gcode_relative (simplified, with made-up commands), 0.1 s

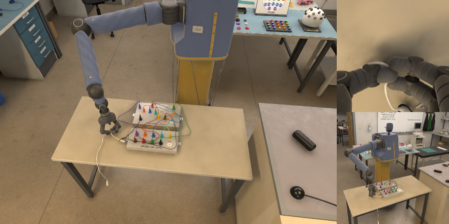R 638 -622 13, 11 7 -99, -53 85 0, 0, tips 0 -4 155, 15 3 158, -15 2 158. Base. Camera 1490 -229 1249, -64 -1 -77, -1 100 0

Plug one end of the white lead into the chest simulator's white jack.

G4 P0
